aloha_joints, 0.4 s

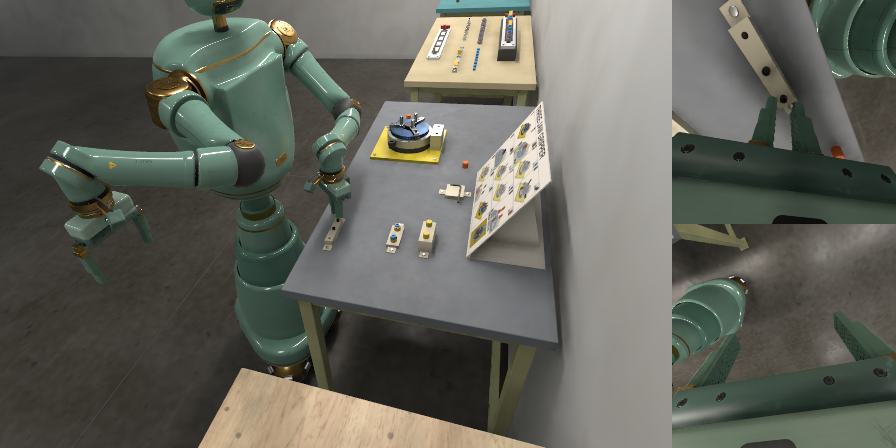R joints 83 17 77 118 38 139 -7, 162 -580 274, 0 0 -100, 0 -100 0, 110. L joints 52 0 -75 88 90 -124 -3, 358 -62 54, -1 0 -100, -82 57 1, 18. Torso joints 417. Base. Camera 855 -909 805, -40 67 -63, 89 44 -10
[0.900, 0.005, -1.307, 1.541, 1.578, -2.170, -0.048, 0.16, 1.454, 0.301, 1.349, 2.057, 0.669, 2.430, -0.123, 1.00, 0.417, 0.000, 0.000, 0.000]

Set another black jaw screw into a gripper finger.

[0.892, 0.007, -1.304, 1.539, 1.559, -2.155, -0.064, 0.16, 1.454, 0.302, 1.350, 2.056, 0.669, 2.430, -0.123, 1.00, 0.417, 0.000, 0.000, 0.000]
